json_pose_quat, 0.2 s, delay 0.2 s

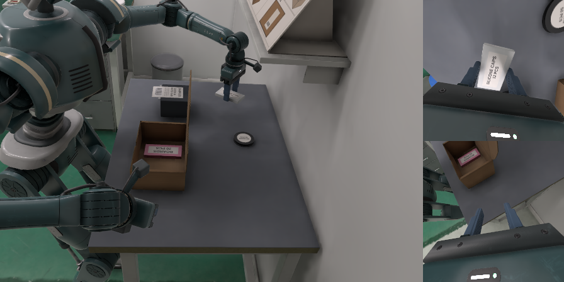R 367 -300 992, 7 67 -74, 99 -10 0, 46. L 473 380 903, 0 0 -100, -35 -94 0, 55. Base. Camera 566 -784 1605, -10 77 -63, 98 19 8
{"right": {"position": [0.367, -0.300, 0.992], "rotation": [0.245, -0.692, -0.624, -0.269], "gripper": 0.046}, "left": {"position": [0.473, 0.380, 0.903], "rotation": [0.002, -0.984, 0.176, 0.001], "gripper": 0.055}, "base": [0.000, 0.000, 0.000]}

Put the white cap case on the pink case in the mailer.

{"left": {"position": [0.403, 0.360, 0.939], "rotation": [-0.001, -0.843, 0.538, 0.002], "gripper": 0.054}}
